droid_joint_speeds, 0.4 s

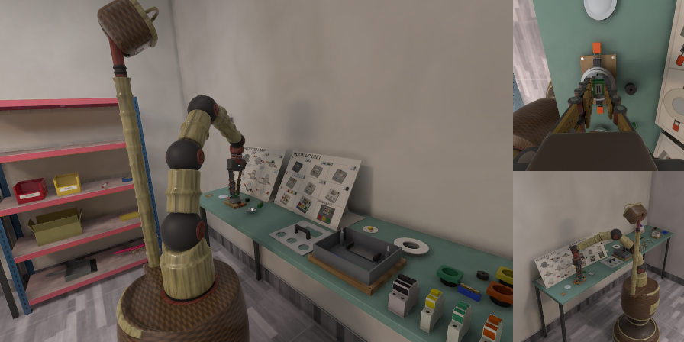R joints -41 19 21 78 6 68 -50, 473 422 74, -14 1 -99, 99 -2 -14, 20. Torso joints 43. Base. Camera -177 -697 484, 57 79 -23, 80 -60 -7

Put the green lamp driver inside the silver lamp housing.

[0.00, 0.01, 0.02, 0.02, 0.00, -0.05, -0.02, 0.88, 0.000, 0.000, 0.000, 0.000]
